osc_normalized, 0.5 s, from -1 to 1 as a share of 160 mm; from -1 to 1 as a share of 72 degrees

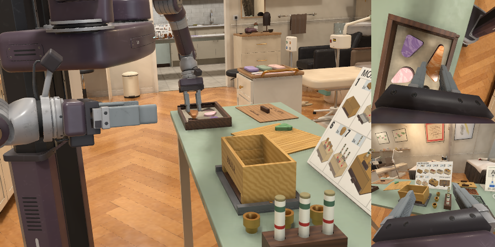R 201 -337 279, 87 49 -7, 49 -86 13, 94. L 184 585 57, 10 -31 -95, -95 -31 0, 35. Base. Camera 361 -947 430, -13 95 -27, 99 12 -5

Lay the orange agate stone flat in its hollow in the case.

[-0.001, -0.004, -0.001, 0.000, 0.000, 0.000, -1.00, 0.001, 0.008, -0.150, 0.000, 0.000, 0.000, 1.00, 0.000, 0.000, 0.000]
